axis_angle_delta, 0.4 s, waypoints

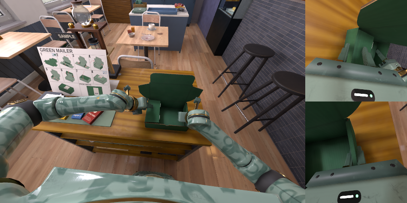R 461 -153 822, 57 -1 -82, 0 -100 2, 9. L 461 66 876, 43 -47 -77, -1 -86 51, 39. Base. Head 6 53. Camera 147 7 1347, 60 6 -80, 10 -100 0

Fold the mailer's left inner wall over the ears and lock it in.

right position: 0.1 0.0 -0.1; rotation: -0.85 -0.49 -0.20 1.8; gripper: 0.2
left position: -0.1 0.0 -0.6; rotation: 0.93 -0.34 0.13 17.8; gripper: 2.3
base: 0.0 0.0 0.0
